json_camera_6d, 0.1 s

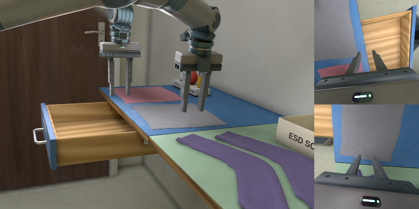R 105 7 955, -9 93 37, 94 -4 33, 45. L -127 -43 1087, -3 97 22, -93 5 -36, 45. Base. Camera 1139, 6 -96 -27
{"right": {"position": [0.105, 0.007, 0.955], "rotation": [-0.324, -0.376, 0.868, 0.942, -0.043, 0.333], "gripper": 0.045}, "left": {"position": [-0.127, -0.043, 1.087], "rotation": [0.362, 0.217, -0.907, -0.932, 0.053, -0.360], "gripper": 0.045}, "base": [0.000, 0.000, 0.000]}

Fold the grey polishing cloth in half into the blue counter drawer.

{"right": {"position": [0.106, 0.008, 0.956], "rotation": [-0.325, -0.376, 0.868, 0.942, -0.043, 0.334], "gripper": 0.045}, "left": {"position": [-0.063, -0.045, 1.109], "rotation": [0.351, 0.199, -0.915, -0.936, 0.055, -0.347], "gripper": 0.045}, "base": [0.000, 0.000, 0.000]}
